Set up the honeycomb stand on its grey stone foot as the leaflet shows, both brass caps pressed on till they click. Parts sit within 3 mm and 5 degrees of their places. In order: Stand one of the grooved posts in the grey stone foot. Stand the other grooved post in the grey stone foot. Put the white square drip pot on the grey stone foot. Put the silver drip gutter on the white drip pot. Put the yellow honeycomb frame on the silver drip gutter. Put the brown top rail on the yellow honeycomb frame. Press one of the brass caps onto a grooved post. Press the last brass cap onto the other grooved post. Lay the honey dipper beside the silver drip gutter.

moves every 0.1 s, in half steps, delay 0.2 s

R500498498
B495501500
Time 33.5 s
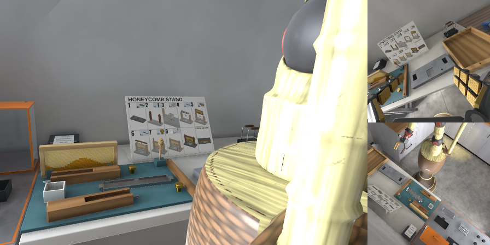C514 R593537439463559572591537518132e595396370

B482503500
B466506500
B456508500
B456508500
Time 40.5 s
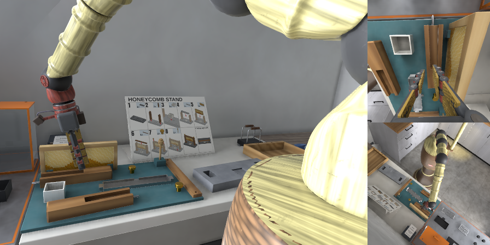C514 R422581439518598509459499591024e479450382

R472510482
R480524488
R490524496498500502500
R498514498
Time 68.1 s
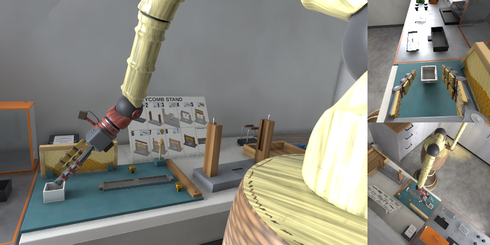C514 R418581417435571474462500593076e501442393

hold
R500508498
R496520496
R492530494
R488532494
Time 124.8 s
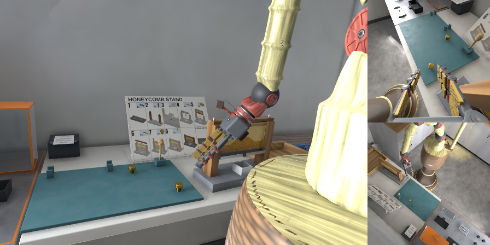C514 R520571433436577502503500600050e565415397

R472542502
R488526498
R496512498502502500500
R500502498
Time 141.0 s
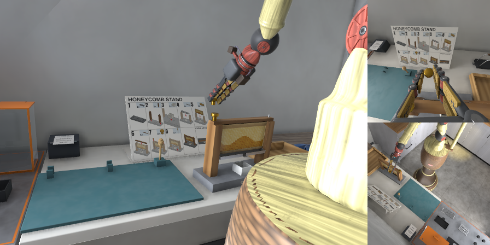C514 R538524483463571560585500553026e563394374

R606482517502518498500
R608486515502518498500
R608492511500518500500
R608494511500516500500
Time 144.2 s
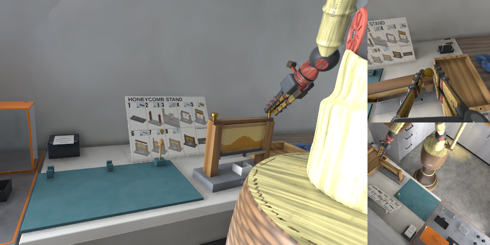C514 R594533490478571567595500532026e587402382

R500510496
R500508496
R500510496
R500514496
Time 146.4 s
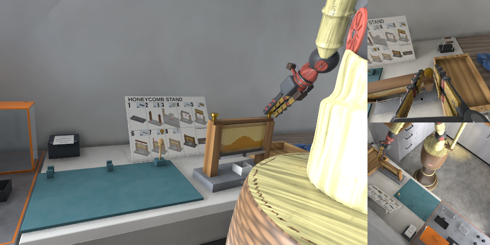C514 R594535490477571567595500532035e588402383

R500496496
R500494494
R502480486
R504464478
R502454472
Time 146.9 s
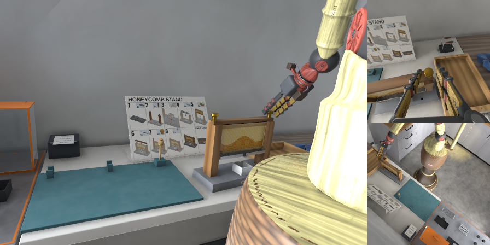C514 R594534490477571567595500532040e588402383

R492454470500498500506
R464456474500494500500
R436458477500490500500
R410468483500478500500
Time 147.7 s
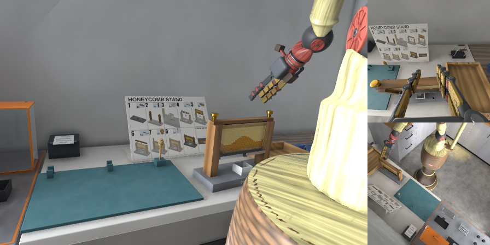C514 R574520482467571562588499548046e580392372

R390514511500462502500
R390522509500462502500
R392528509500462500500
R394532507500462500500
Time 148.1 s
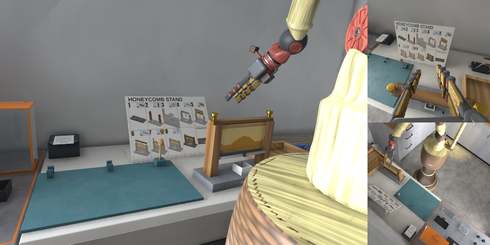C514 R550523485452571551572500570046e574394379

R396534507502462502500
R398540505502462502500
R398544501500462502500
R400550497500462502500
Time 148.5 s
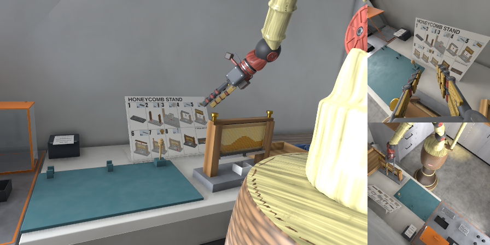C514 R528531487440572536550499586046e568402390

R404554493502464502500
R408560489502464502500
R414564485502466502500
R428568485500474502500
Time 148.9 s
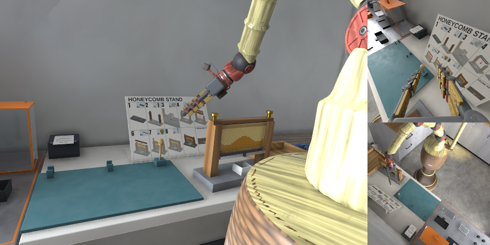C514 R507542487432571518525500597046e560413402

R442568487500484502500
R464556492502492500500
R478540494
R492516498
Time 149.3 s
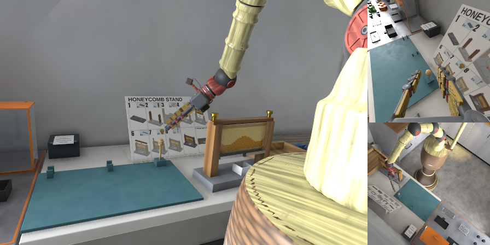C514 R492557485430571506508500600046e552427411

hold
R502496498
hold
hold
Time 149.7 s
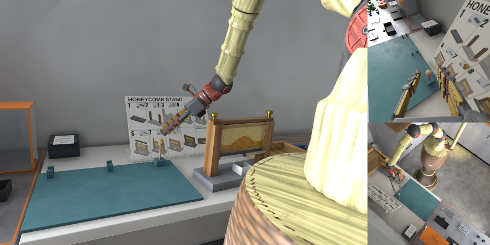C514 R491561485430571506508499600046e550431413

hold
R496506498
R492516498
R486526496
R484532498
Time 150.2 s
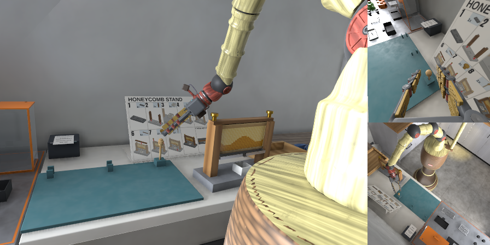C514 R491561485430571506508499600046e550431413

R484536496
R486532498
R490524498
R494516498
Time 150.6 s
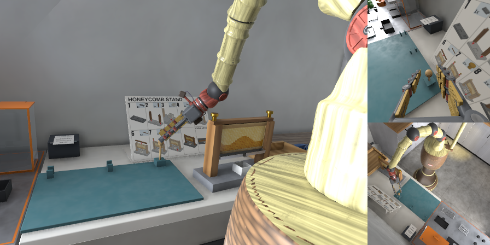C514 R487569485430571506508500600046e548437416

R496506498
hold
R500496498
R500496496500500500475
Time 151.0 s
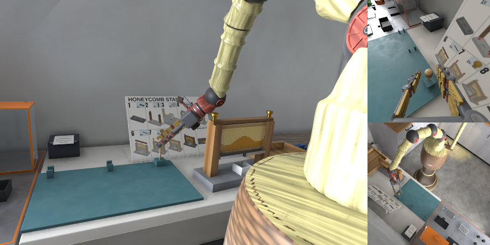C514 R486573485430571506508500600046e547441417

hold
hold
hold
hold
hold
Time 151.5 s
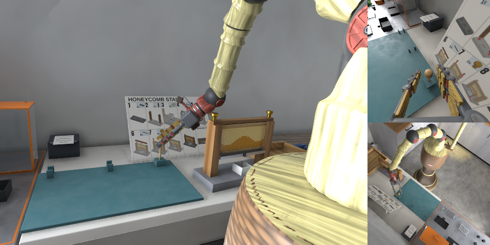C514 R486573485430571506508500600044e546441417

hold
hold
hold
hold
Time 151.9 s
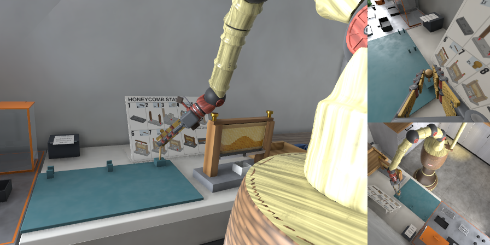C514 R486573485430571506508500600022e546441417

R500480498
R500460496
R500444496
R502438486
R504430468
R509424446500500500500
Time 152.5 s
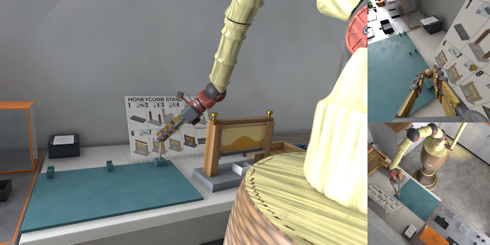C514 R486567485430571506508499600022e547436415

R515424428500504500500
R523428418500508500500
R531436412498516500500
R539442414498524500500
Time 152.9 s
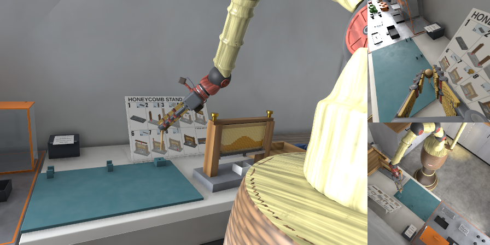C514 R487552476430571508510499599022e549420405

R549448414498530500500
R557454417498530500500
R567462421498530500500
R575470427498530500500
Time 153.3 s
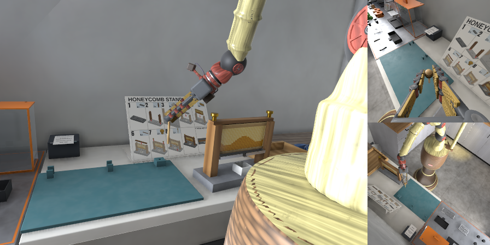C514 R495540459432571519526499596022e553403387

R585478437498532498500
R593486447498532498500
R598494459498530500500
R604502471500530500500
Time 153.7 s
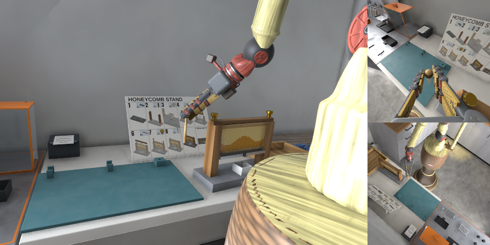C514 R511533444438571534548499588022e560393369

R608510487500530498500
R608518501498530498500
R608524515498532500500
R604528525500532500500
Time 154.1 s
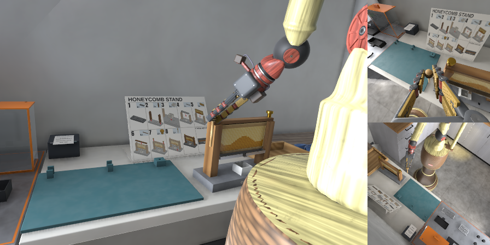C514 R532534437447571547566499575022e567391359

R600532535500530498500
R598534545500530498500
R592536553500532498500
R587538557500532498500
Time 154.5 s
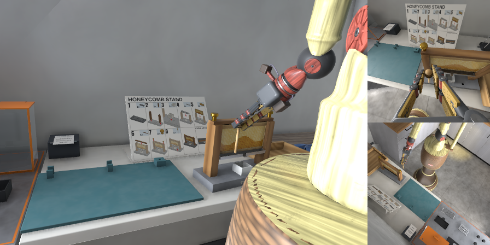C514 R554540442458571556580500560022e574395362

R581538563500530498500
R575540567500528498500
R569542571502520498500
R563546569502512498500
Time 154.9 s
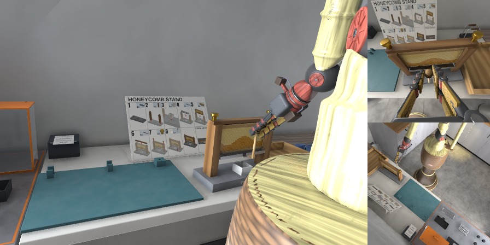C514 R572548455471571564591501541022e581402371

R549544558
R536540546
R518536524
R506530506500502500500
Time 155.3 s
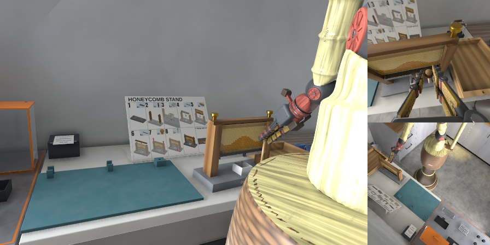C514 R585558469477571566595500533022e587413382

R500518498
hold
hold
hold
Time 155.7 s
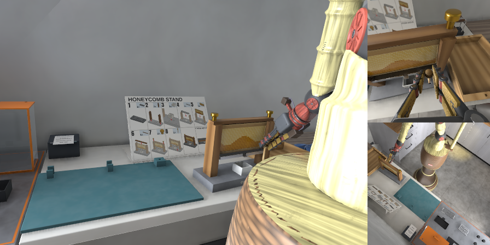C514 R587565472477571566595500532022e589419387

R502502496502500498500
R502506496504500498500
R500510496
R500510498
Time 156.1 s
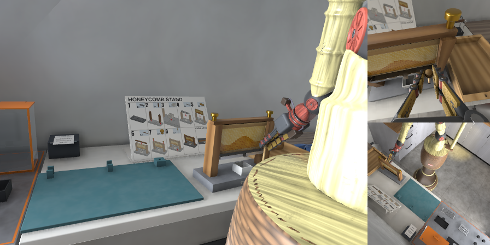C514 R587565473478571567595499532022e589419387

R500510498
R500510496
R498508496
R500504496
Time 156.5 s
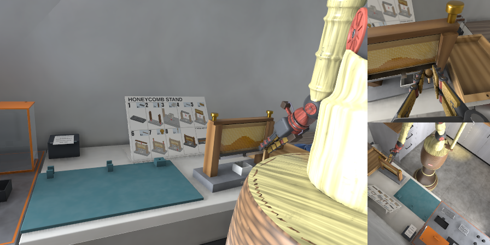C514 R588568473478570568595499532022e589422388

R500500498
hold
hold
hold
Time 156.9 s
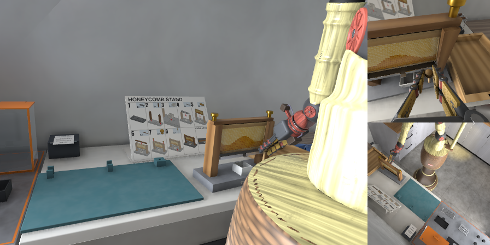C514 R587570472478570568595499532022e590423389

R500504496
R498512496
R498516496
R500514498
R500512496
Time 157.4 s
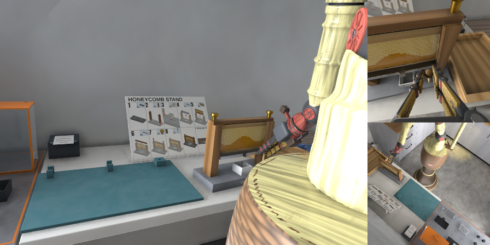C514 R587572472478570568595499532022e590425390

R500510496
hold
hold
R500498496
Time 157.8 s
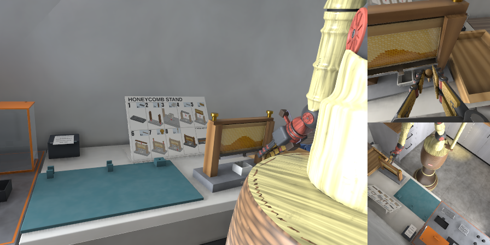C514 R587575472478570568595499532022e590427391

hold
R500498498500500500514
hold
hold
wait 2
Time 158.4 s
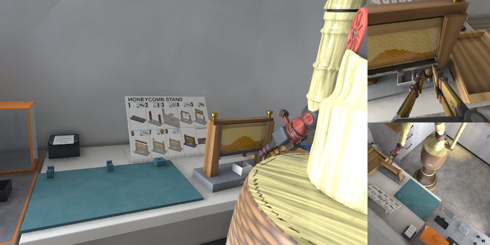C514 R587575472478570568595499532023e590428391

hold
R500492494
R504478486
R506462476
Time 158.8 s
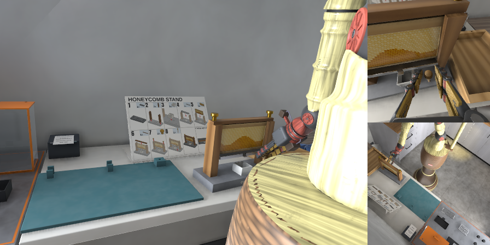C514 R587575472478570568595499532036e590428391

R512442462
R514432450
R517430446
R517436446500500500524
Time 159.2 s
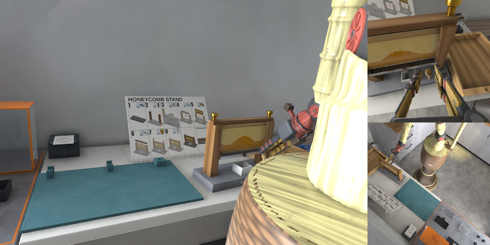C514 R589567467478570568595499532036e591421386

R514450456
R510466468
R506484482
hold
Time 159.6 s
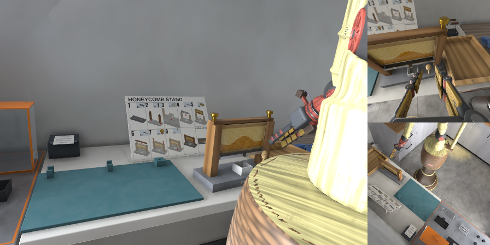C514 R592555457479570568595498531038e590410375

hold
R500496498
hold
hold
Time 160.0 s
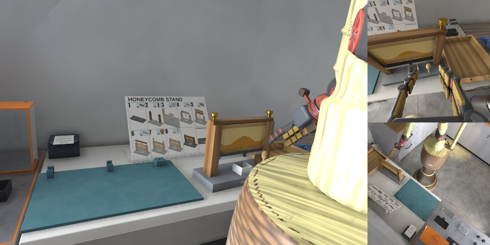C514 R593554456478570568595499532060e591408373

hold
hold
hold
hold
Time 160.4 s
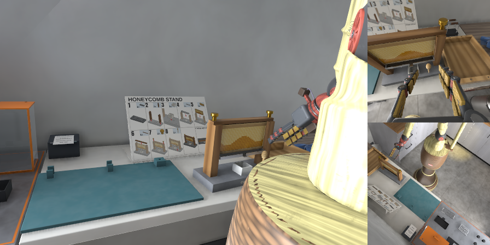C514 R593554456478570568595499532060e591408373

hold
hold
hold
hold
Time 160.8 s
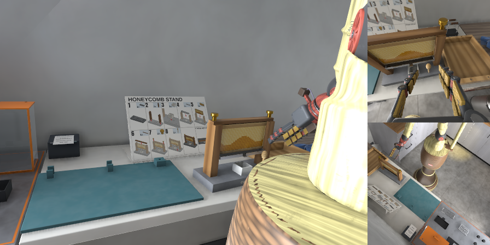C514 R593554456478570568595499532060e591408373

done
